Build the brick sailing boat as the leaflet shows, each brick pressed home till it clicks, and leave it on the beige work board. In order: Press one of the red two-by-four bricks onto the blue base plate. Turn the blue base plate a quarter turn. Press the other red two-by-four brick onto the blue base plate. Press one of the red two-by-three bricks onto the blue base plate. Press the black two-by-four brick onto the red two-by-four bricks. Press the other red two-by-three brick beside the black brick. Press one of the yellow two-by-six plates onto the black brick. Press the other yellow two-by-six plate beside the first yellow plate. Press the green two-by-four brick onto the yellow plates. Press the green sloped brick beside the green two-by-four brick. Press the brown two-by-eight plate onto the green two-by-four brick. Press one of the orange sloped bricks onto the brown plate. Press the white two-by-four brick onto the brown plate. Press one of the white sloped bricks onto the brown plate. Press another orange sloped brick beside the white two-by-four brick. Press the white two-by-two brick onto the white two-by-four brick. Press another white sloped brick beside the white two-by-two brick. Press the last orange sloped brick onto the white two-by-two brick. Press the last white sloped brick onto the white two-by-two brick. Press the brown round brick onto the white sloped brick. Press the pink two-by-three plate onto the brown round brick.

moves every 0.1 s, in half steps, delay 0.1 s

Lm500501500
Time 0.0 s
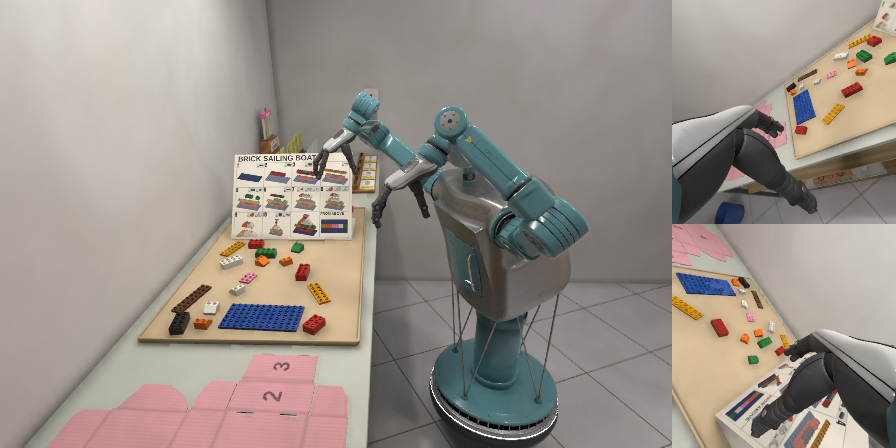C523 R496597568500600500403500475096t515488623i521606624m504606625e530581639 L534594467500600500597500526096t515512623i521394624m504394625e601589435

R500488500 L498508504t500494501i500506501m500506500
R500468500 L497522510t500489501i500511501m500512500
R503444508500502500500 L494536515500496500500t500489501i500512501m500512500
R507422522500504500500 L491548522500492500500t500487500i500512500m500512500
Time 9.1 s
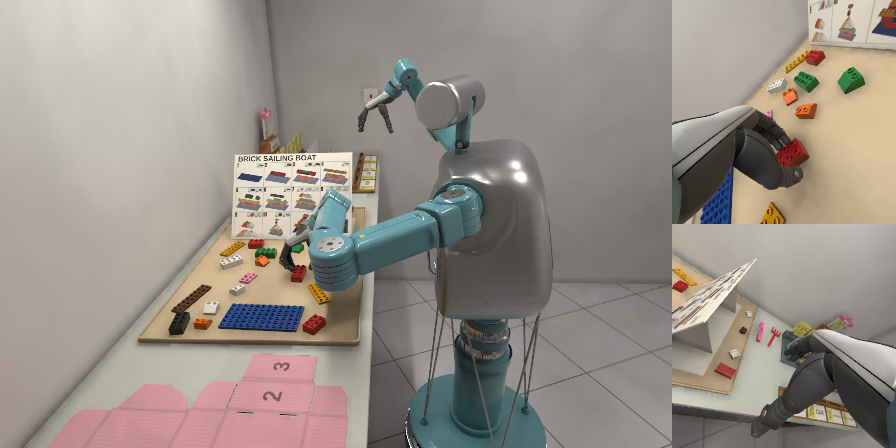C523 R532576635500600500411500545096t515488623i521606624m504606625e594580655 L469648514498600500599502489036t515477624i521426625m504426624e495605437

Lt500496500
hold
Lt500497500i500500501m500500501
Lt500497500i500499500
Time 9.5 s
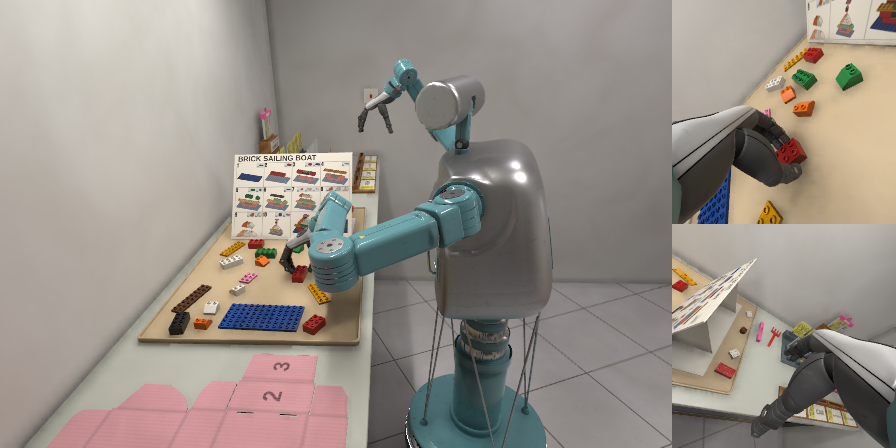C523 R532577635500600500411500545096t515488623i521606624m504606625e594580655 L469650514500600500599500489035t516473624i521424625m504424625e496606437

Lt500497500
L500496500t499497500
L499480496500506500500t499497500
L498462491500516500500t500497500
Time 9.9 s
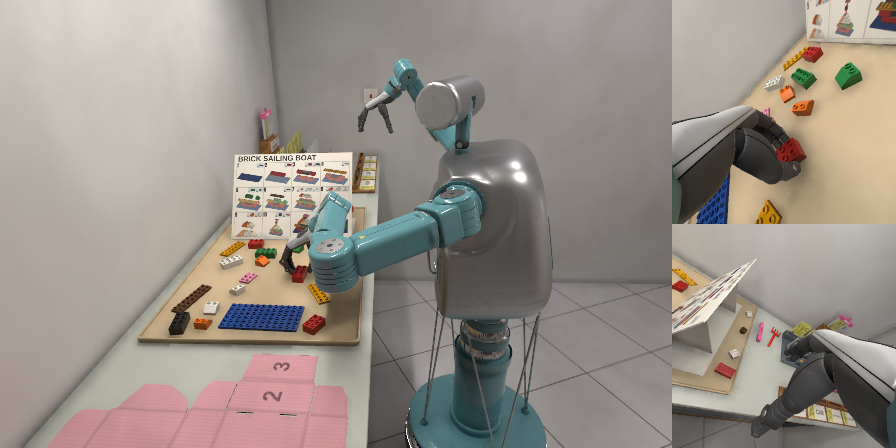C523 R532577635500600500411500545096t515488623i521606624m504606625e594580655 L470650514500600500599500488032t515470624i521423625m504423626e496605436

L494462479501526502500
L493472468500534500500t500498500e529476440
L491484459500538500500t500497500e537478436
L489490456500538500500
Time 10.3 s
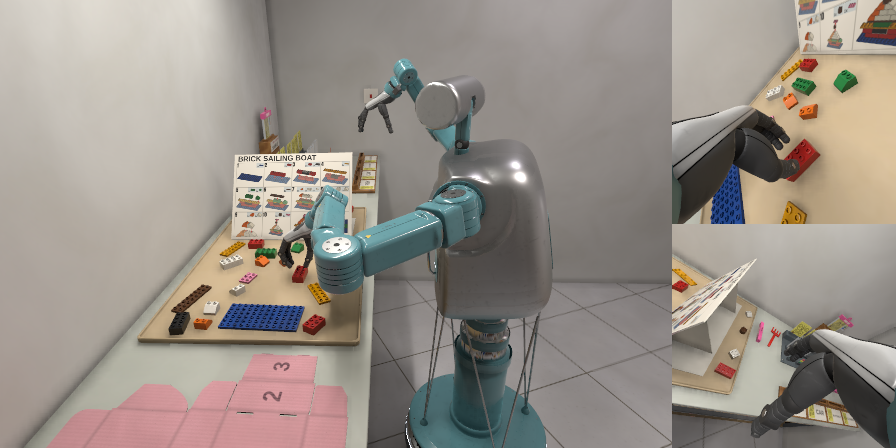C523 R532577635500600500411500545096t515488623i521606624m504606625e594580655 L468643508500600500595500468029t515467624i521423625m504423626e501600425

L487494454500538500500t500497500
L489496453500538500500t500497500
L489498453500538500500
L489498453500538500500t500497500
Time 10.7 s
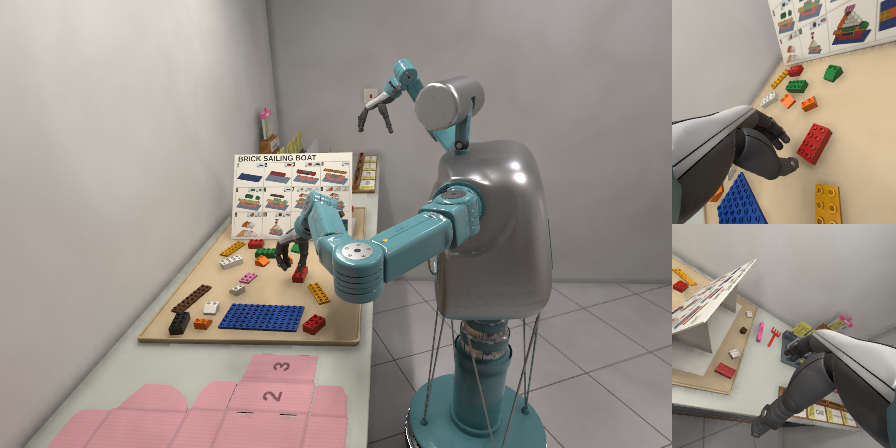C523 R532577635500600500411500545096t515488623i521606624m504606625e594580655 L466642498500600500582500442026t515464624i521423625m504423626e511598414

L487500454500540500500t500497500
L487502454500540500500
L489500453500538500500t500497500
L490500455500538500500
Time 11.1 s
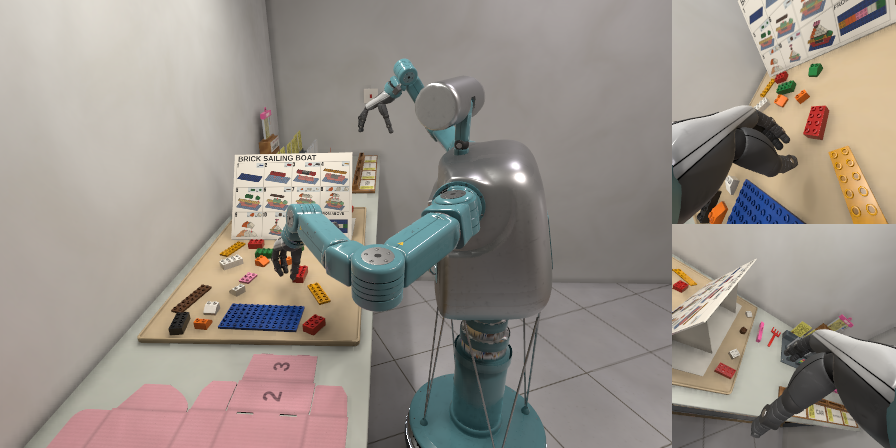C523 R532577635500600500411500545096t515488623i521606624m504606625e594580655 L463642488500600500562500421023t516461624i521423625m504423626e517597408

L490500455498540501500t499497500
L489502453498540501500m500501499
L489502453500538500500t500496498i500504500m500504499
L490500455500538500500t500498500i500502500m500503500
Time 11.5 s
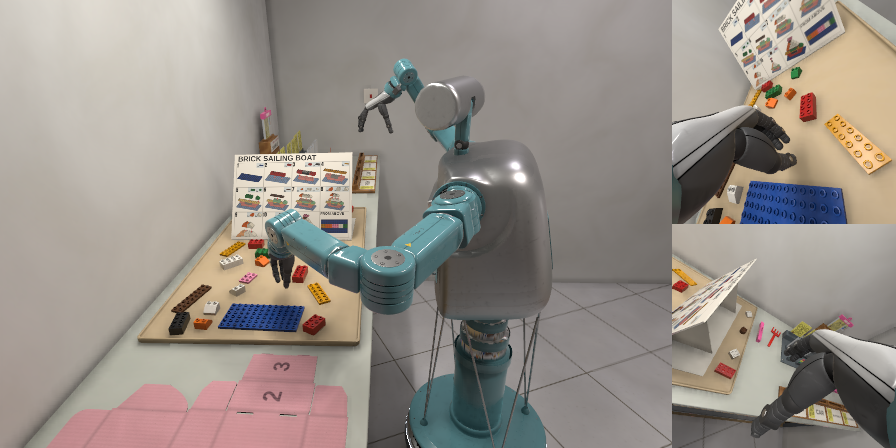C523 R532577635500600500411500545096t515488623i521606624m504606625e594580655 L461642478500600500537500407020t515458624i521423625m504424625e520597406

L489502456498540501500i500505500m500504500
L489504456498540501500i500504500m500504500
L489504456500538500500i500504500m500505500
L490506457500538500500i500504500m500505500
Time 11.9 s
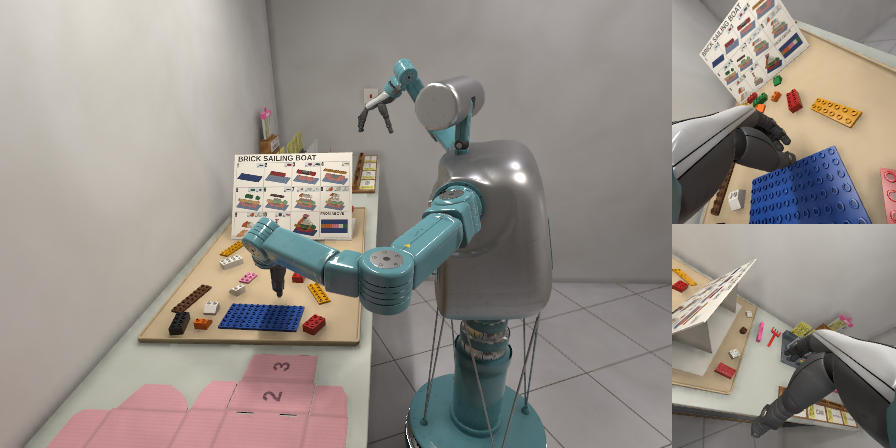C523 R532577635500600500411500545096t515488623i521606624m504606625e594580655 L459642469500600501509501400013t515456624i521428625m504429625e518598408

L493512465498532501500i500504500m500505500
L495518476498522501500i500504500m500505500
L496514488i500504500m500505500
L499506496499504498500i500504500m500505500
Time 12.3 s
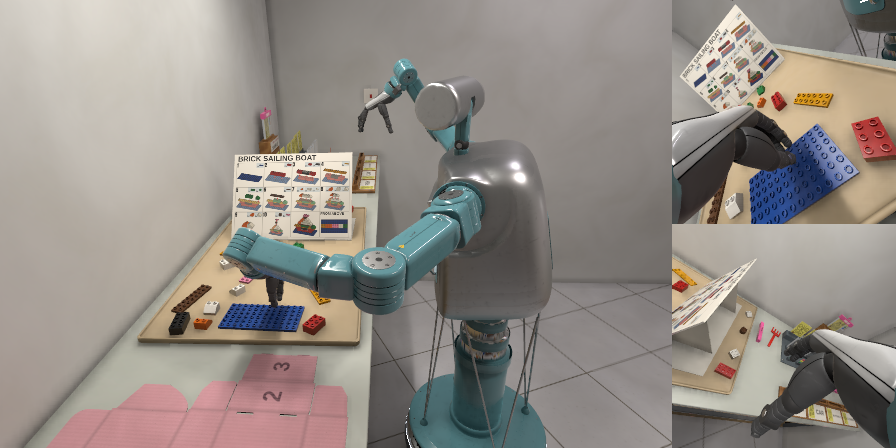C523 R532577635500600500411500545096t515488623i521606624m504606625e594580655 L457645462500600501489501401008t515457624i521433625m504435625e515600410

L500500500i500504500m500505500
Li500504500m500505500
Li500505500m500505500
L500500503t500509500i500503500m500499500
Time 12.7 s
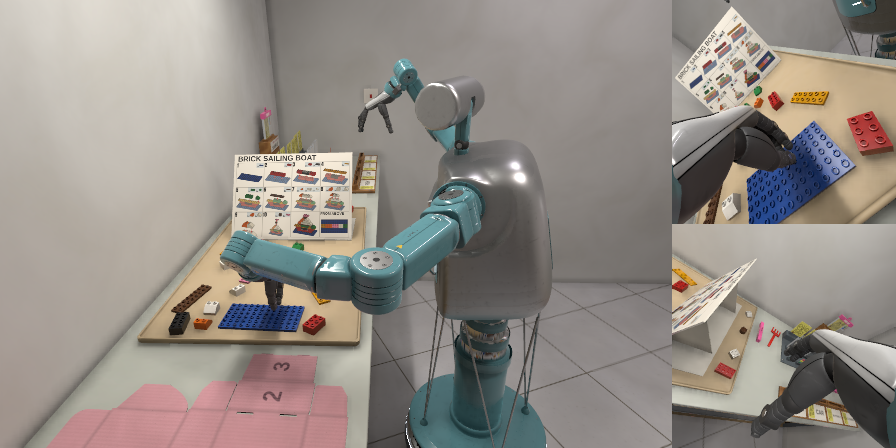C523 R532577635500600500411500545096t515488623i521606624m504606625e593580655 L457645462500600500488500401002t515456624i521438625m504441625e515600410

L503498518500494500500t500515500i500496500m500493500e503492498
L507496532500488500500t500520500i500489500m500486500
L508494537501478502500t500520500i500485500m500484500
L508496537500468500500m500488500
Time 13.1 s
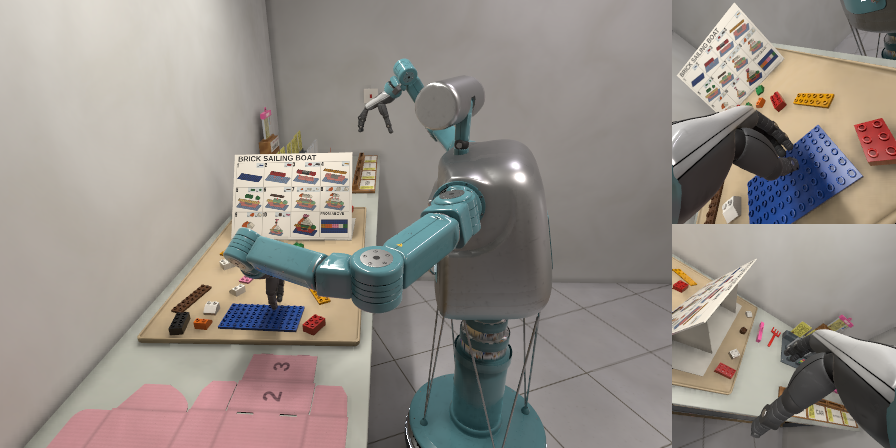C523 R532577635500600500411500545096t515488623i521606624m504606625e594580655 L458644466500600500494500400024t515472625i521433625m504433625e516598409

L509496538500462500500
L509496538500462500500
L509496538500462500500i500499500
L506494538501462502500
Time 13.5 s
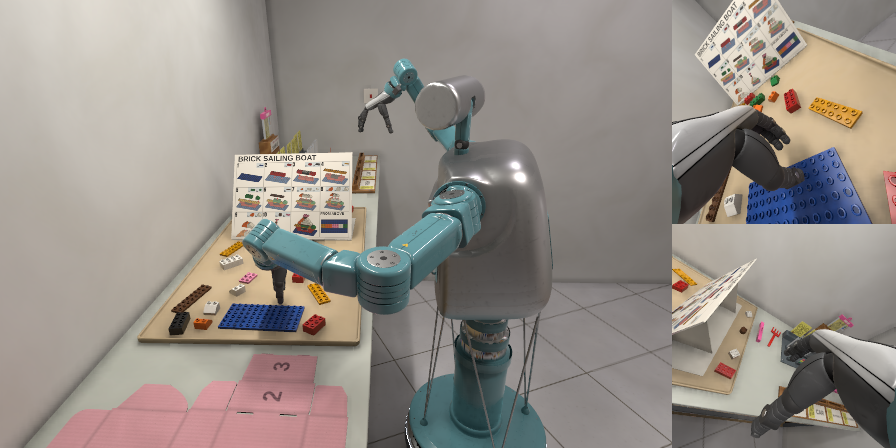C523 R532577635500600500411500545096t515488623i521606624m504606625e594580655 L460643475500600500521500402043t515482624i521424625m504424625e519598407

L508494540503462500500
L509496538502462499500
L509496538500462500500
L508494540500462500500
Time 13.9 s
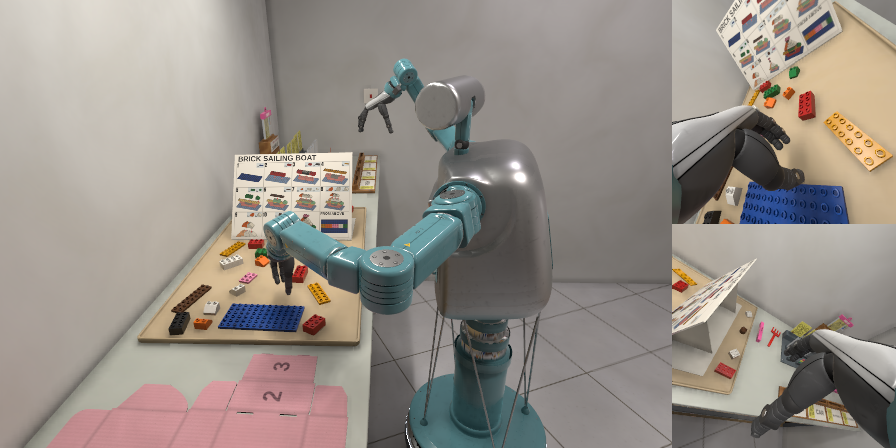C523 R532577635500600500411500545096t515488623i521606624m504606625e594580655 L462642483500600500548500412044t515483624i521424625m504424625e518597407

L508494540502462499500
L508496537502462499500
L508496537500462500500
L509496538500462500500e471496525
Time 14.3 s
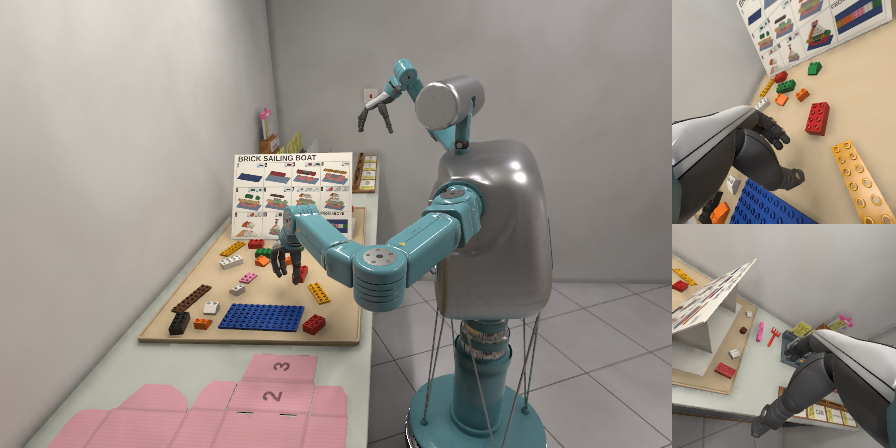C523 R532577635500600500411500545096t515488623i521606624m504606625e594580655 L463641491500600500570500429044t515483624i521424625m504424625e514598411

L508496540502462499500
L508496540502462499500
L509496538500462500500
L509494538500462500500
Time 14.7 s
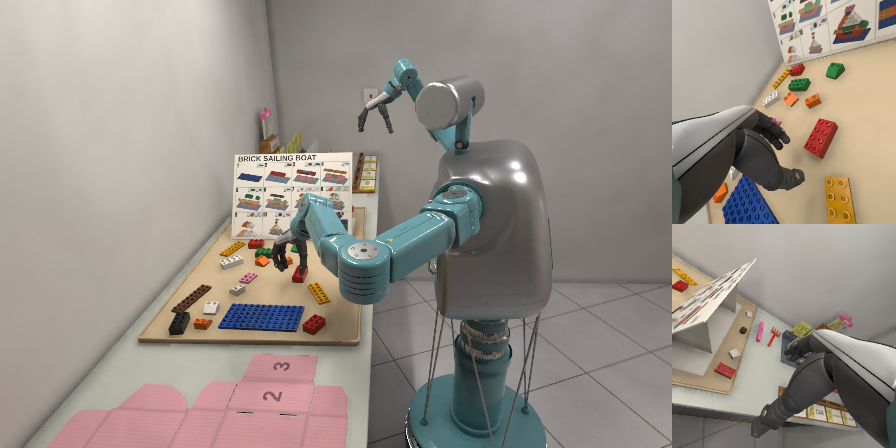C523 R532577635500600500411500545096t515488623i521606624m504606625e594580655 L465640499500600500587500451044t515483624i521424625m504424625e506598418

L508494540500462500500
L508496540500462500500
L508496537500468500500
L507496532500474500500
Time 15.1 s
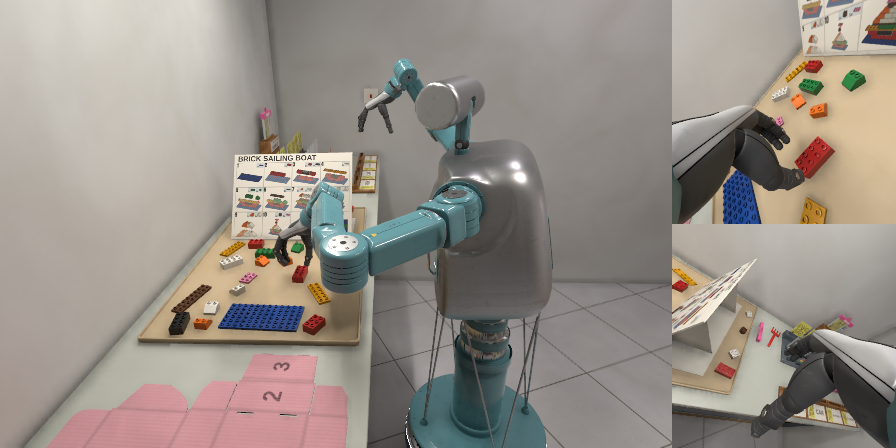C523 R532577635500600500411500545096t515488623i521606624m504606625e594580655 L467639508499600500597501478044t515483624i521424625m504424625e498599431

L505498519500486500500
hold
hold
L500522500
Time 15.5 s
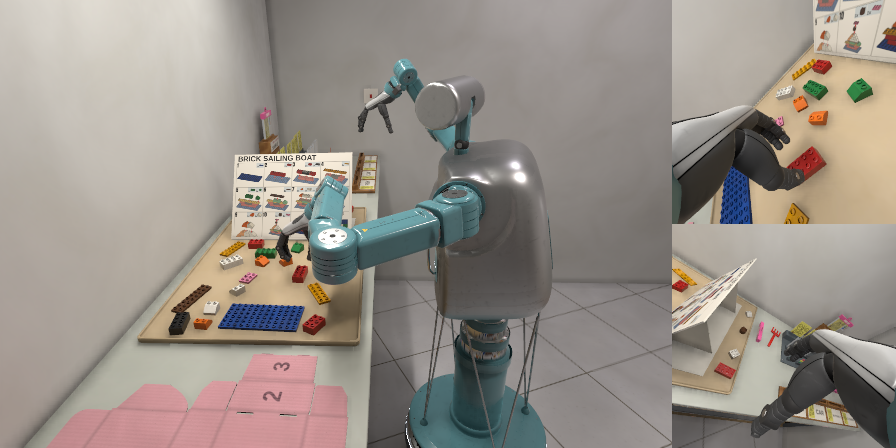C523 R532577635500600500411500545096t515488623i521606624m504606625e594580655 L468639511499600500599501486044t515483624i521424625m504424625e496599434

L500542500
L500546500502502499500e505516494
L500538500t500497500i500503500m500503500e504510495
L500528500500500500500t500494500i500505500m500505500
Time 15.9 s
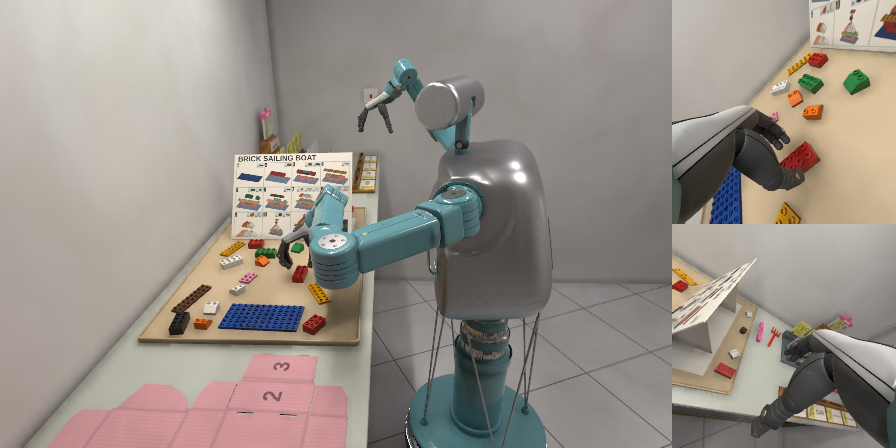C523 R532577635500600500411500545096t515488623i521606624m504606625e594580655 L468647511500600501599500485044t515483624i521424625m504424625e497602434

L500520500m500505500
L500512500t500495500i500505500m500505500
Lt500496500i500505500m500505500
Lt500496500i500505500m500505500
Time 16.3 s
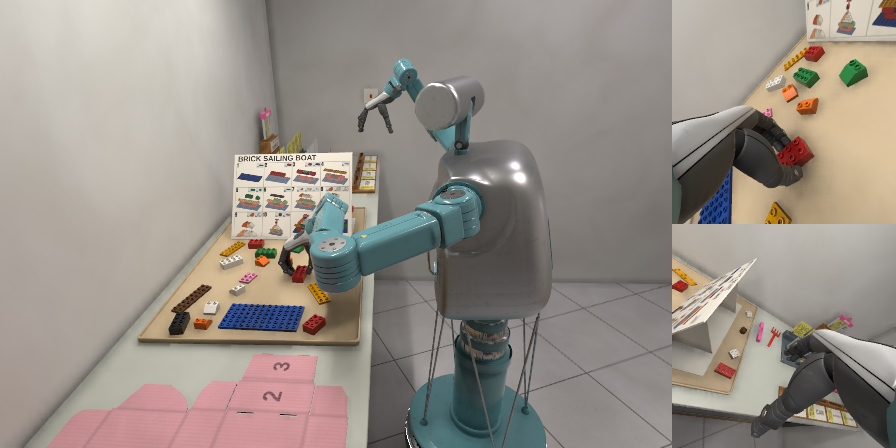C523 R532577635500600500411500545096t515488623i521606624m504606625e593580655 L468650511500600500599500486032t515477625i521430625m504430625e497603434

Lt500495500i500505500m500505500
Lt500497499i500502499m500501499
Lt501491498i500504499m500502499
Lt501485496i500508498m500503498
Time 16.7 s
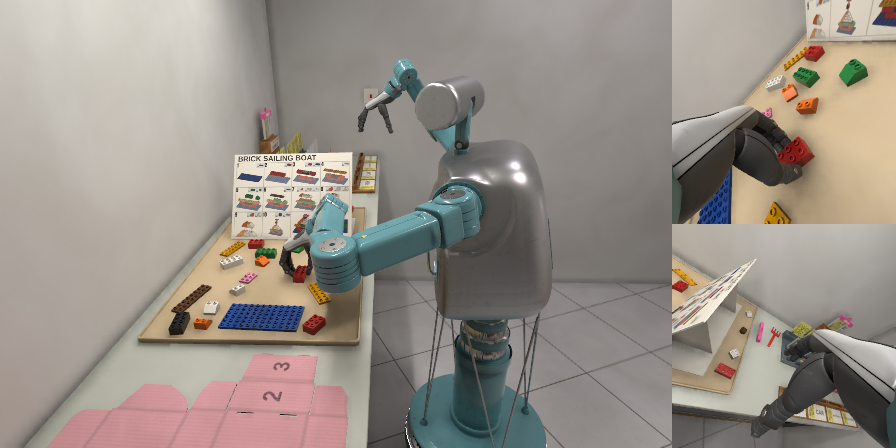C523 R532577635500600500411500545096t515488623i521606624m504606625e593580655 L468650511500600500599500486028t515475625i521432625m504432625e497603434

L500496500500502500500m500504499
L500480497500508500500t501485496i499510497m500506498
L500464493500514500500
L495464481500524500500
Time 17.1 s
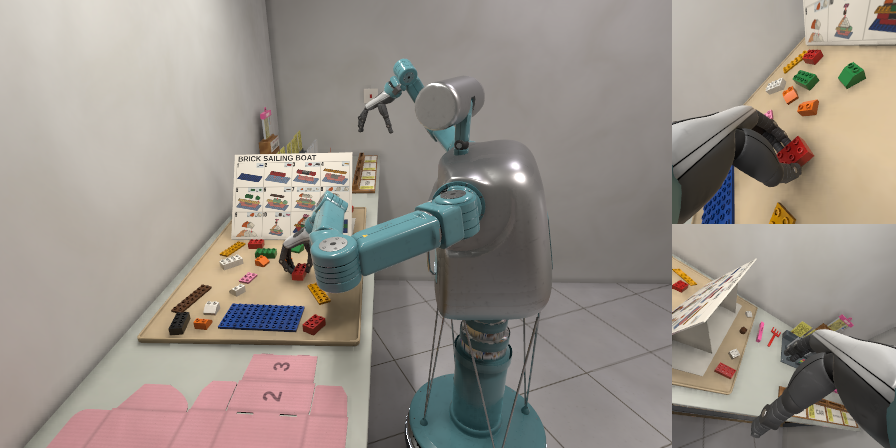C523 R532577635500600500411500545096t515488623i521606624m504606625e593580655 L468646510500600500598500480027t515474624i521433625m504432625e497602432

L493474468500534500500
L491482459500538500500
L490488457500538500500
L490494457500536500500
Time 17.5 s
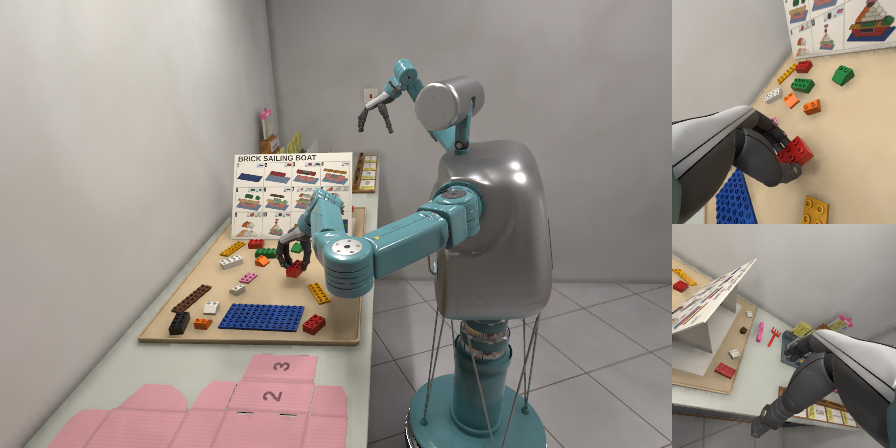C523 R532577635500600500411500545096t515488623i521606624m504606625e594580655 L466642503500600500589500455027t515474624i521433625m504432625e505599420

L491498456500536500500
L491498456500538500500
L490498455500538500500
L489500456500538500500
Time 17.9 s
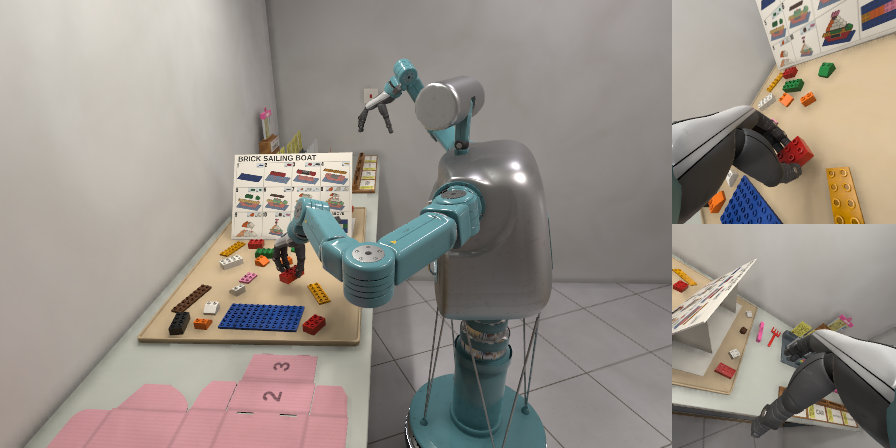C523 R532577635500600500411500545096t515488623i521606624m504606625e594580655 L464641493500600500574500432027t515474624i521433625m504432625e514598411

L490500457500538500500
L491500456500538500500
L490500455498538501500
L489500456498538501500
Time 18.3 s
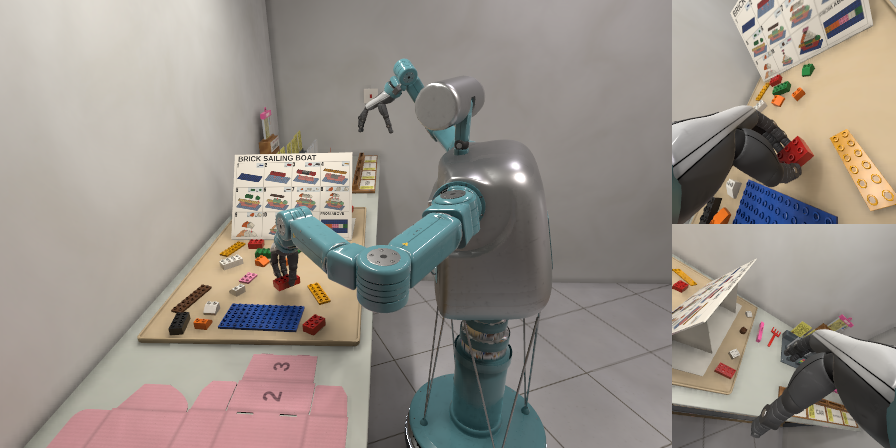C523 R532577635500600500411500545096t515488623i521606624m504606625e594580655 L462641484500600500552500415027t515474624i521433625m504432625e519597407

L490500457500538500500
L491502456500538500500
L491502456498538501500
L491502456498538501500
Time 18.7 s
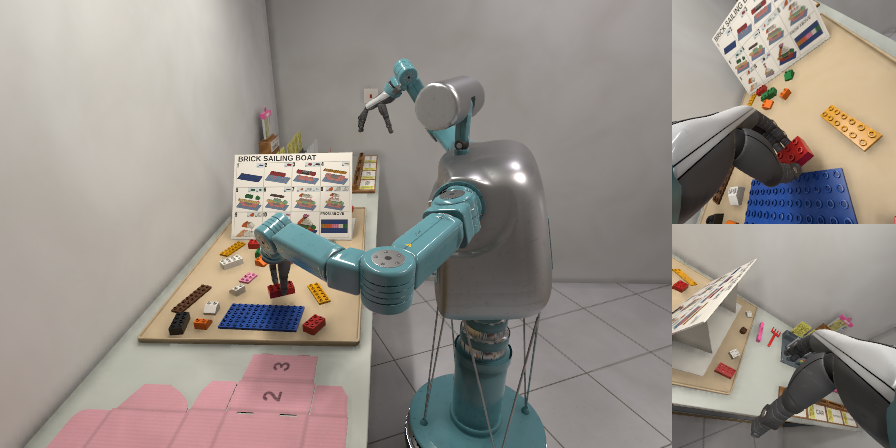C523 R532577635500600500411500545096t515488623i521606624m504606625e594580655 L460642474500600500526500403027t515474624i521433625m504432625e519597407

L491502456500538500500e490498507
L490504457500538500500e486496511
L491506459498536501500
L493514468498530501500
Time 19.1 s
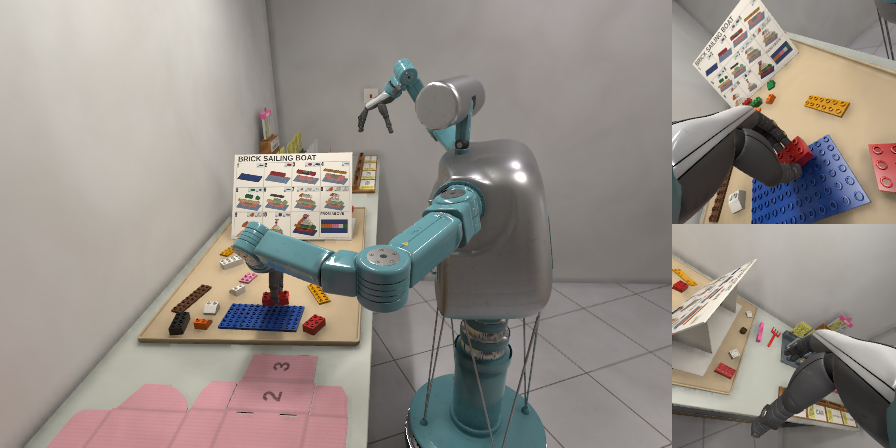C523 R532577635500600500411500545096t515488623i521606624m504606625e594580655 L458642465500600501499501400027t515474624i521433625m504432625e517597408

L496518478500522500500
L497512490499512498500
L498504497
hold
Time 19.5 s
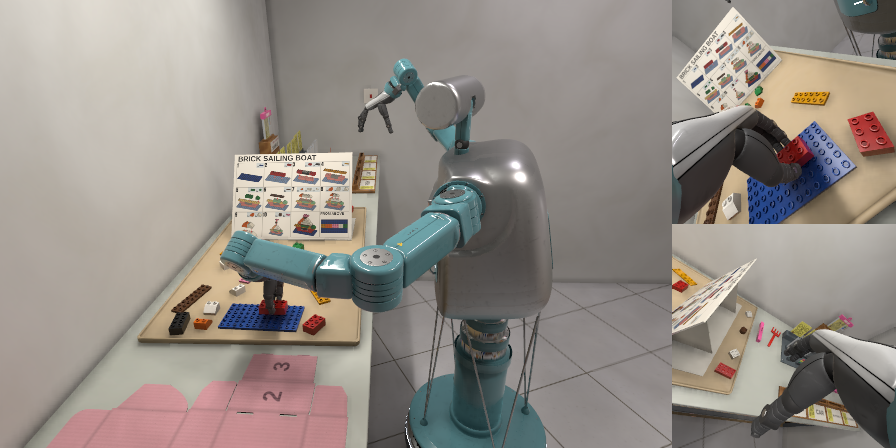C523 R532577635500600500411500545096t515488623i521606624m504606625e594580655 L457645462501600500488501401027t515474624i521433625m504432625e515598410

L500500500498500501500t500486497i500509498
hold
L500502500
L502510499500502500500
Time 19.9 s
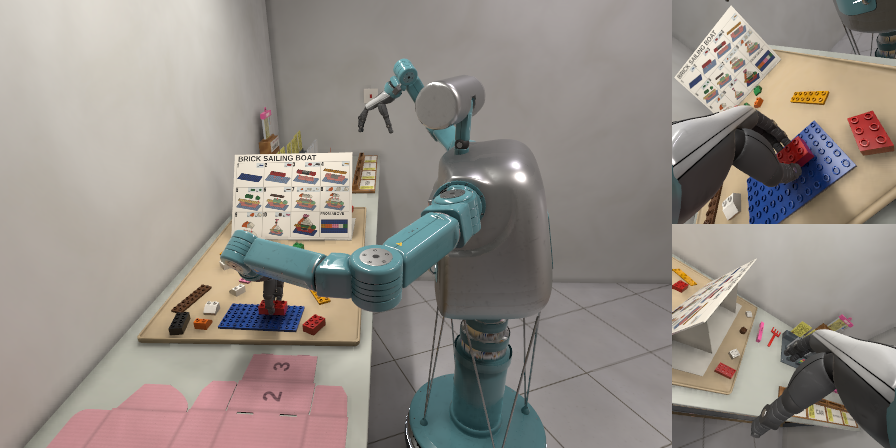C523 R532577635500600500411500545096t515488623i521606624m504606625e594580655 L457645462500600500488500401027t515474624i521433625m504432625e515598410

L503518498500504500500
L502518499
L500514500
hold
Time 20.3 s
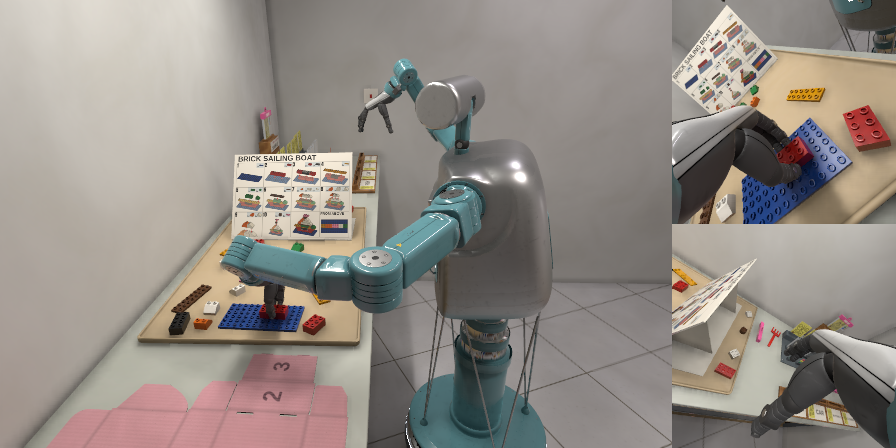C523 R532577635500600500411500545096t515488623i521606624m504606625e594580655 L457648462500600500486500401027t515474624i521433625m504432625e515599410

hold
L502500499500498500500
L503498500501496502500
L503500500
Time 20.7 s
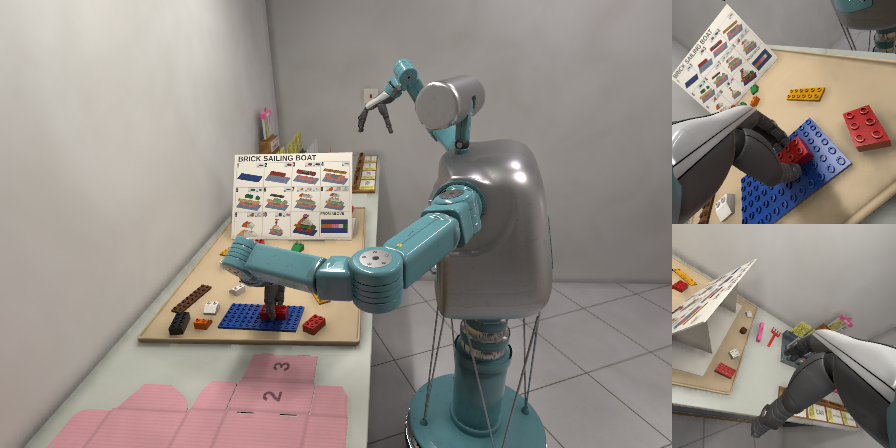C523 R532577635500600500411500545096t515488623i521606624m504606625e594580655 L458648462500600500488500401027t514474624i521433625m504432625e516599410

L500502500
L500504500
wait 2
L502514499t503475492i500515495m500508497
L503526498t505463484i499524491m501513495
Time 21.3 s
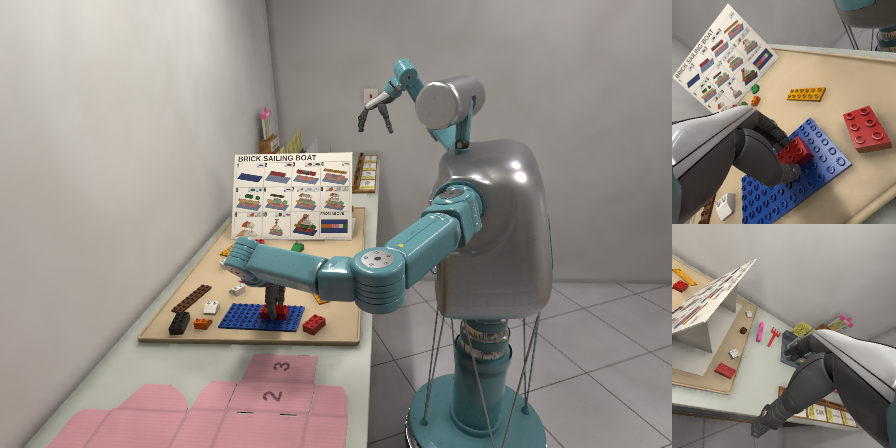C523 R532577635500600500411500545096t515488623i521606624m504606625e594580655 L458648462499600501488500401027t514474624i521433625m504432625e516599409

L503530498t505460482i499525490m501514495
L502532496
L502530496i500525490
L503528498
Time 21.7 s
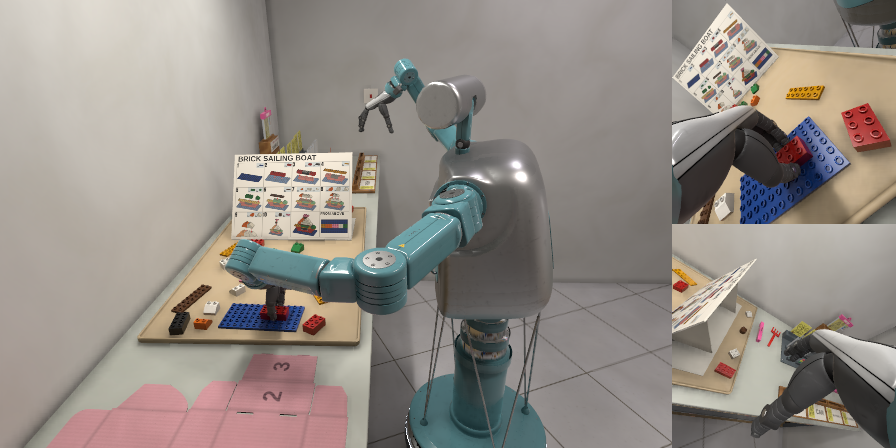C523 R532577635499600500411500545096t515488623i521606624m504606625e594580655 L458649462498600501488501401025t514473624i520434625m504433624e516599409

L502516499
L500504500
L500496500
L500492500
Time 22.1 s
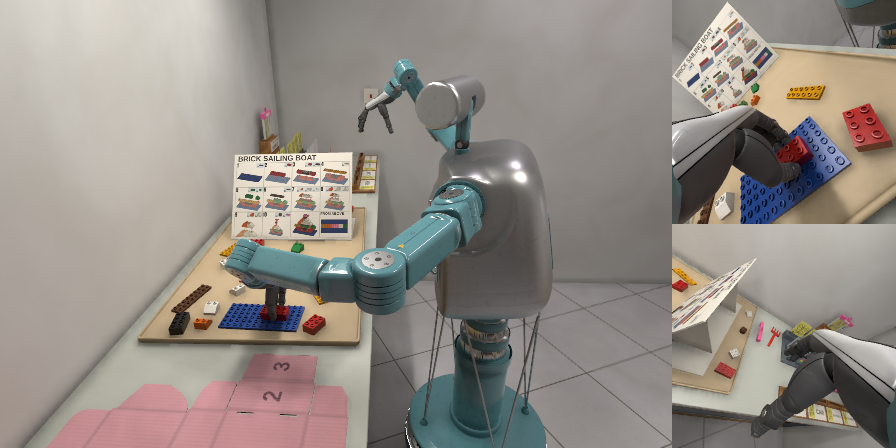C523 R532577635500600500411500545096t515488623i521606624m504606625e594580655 L457649462499600500488500401025t515474624i523434625m505433625e516599409

hold
hold
hold
L500500500499500498500t504469488i497519493m499511496
L500500500499500496500t501489498i499506499m500504499
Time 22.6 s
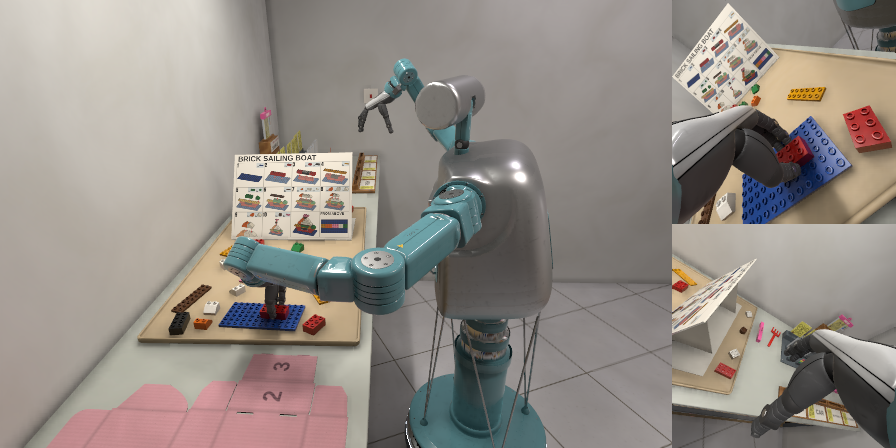C523 R532576635500600500411500545096t515488623i521606624m504606625e594580655 L458648462499600500488500401025t515474624i523434625m505433625e516599410

Lt500501500i500499500m500499500
Lt500501500i501499500
Lt500501500i501498500m500498500
L500498500t500501500i501498500m500498500
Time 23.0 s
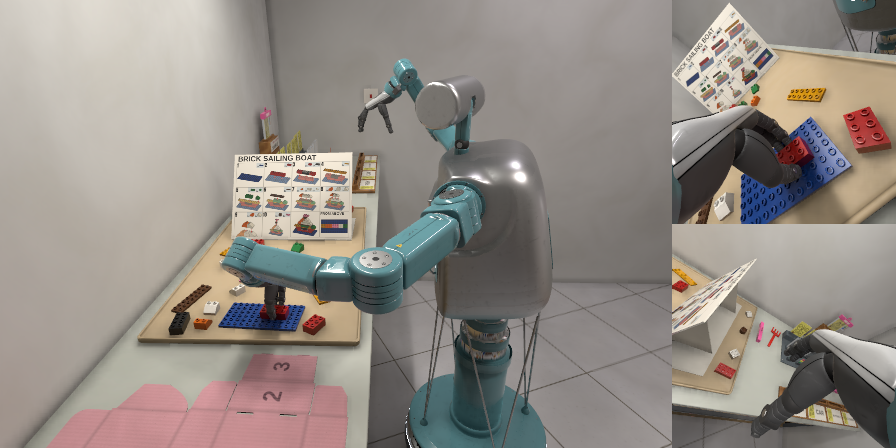C523 R532577635500600500411500545096t515488623i521606624m504606625e594580655 L458648462501600500488500401030t514476624i523432625m505431625e515599410

L500492500t500506500i500494500m500494500
L499484498500502500500t501506500i499494500m500494500
L499472498500506500500t501504500i498496500m499497500
L499466498500508503500t501495500i498503500m499504500
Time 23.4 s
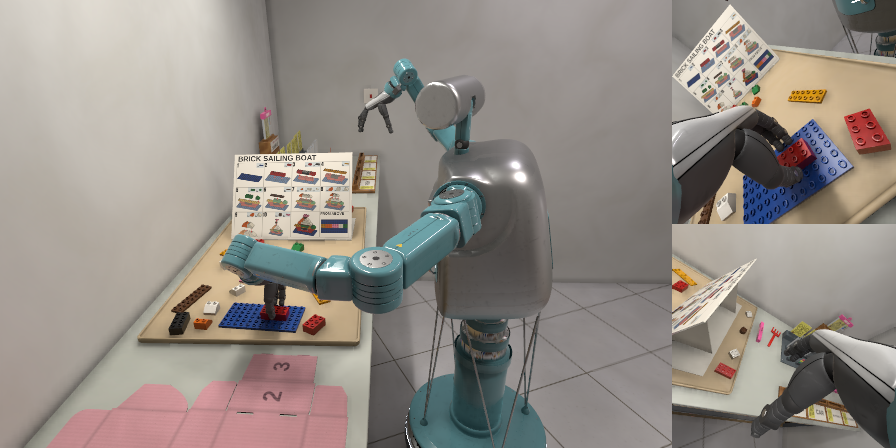C523 R532577635500600500411500545096t515488623i521606624m504606625e594580655 L457646461501600500487500401040t515481624i523426625m505425625e515599410

L500478500500506503500t500488500i498510500m499510500
L502494499t500487500i499512500m500512500
Lt500488500i500512500m500512500
Lt500496499i500503499m500502499
